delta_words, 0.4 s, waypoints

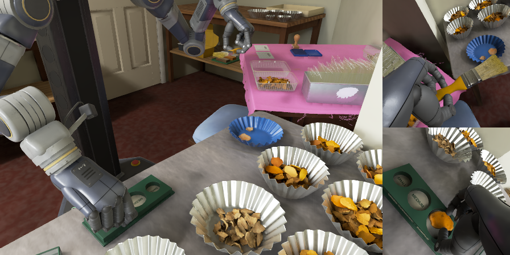R -151 393 331, 0 100 0, 92 0 -40, 15, tips 17 22 106, 18 62 108, 7 44 67, -10 41 60, -22 40 55. L 137 241 863, -16 97 -21, -80 0 60, 4, tips 18 -33 107, 18 -58 108, 6 -45 62, -10 -43 56, -22 -42 51. Base. Camera 405, -1 51 86, 100 2 0

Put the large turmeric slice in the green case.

R right 0 open 14t498490504i498516499m500500503r500500501l500500502 L right 0 close 4t500493497i501507496m500501501r500500500l501501501
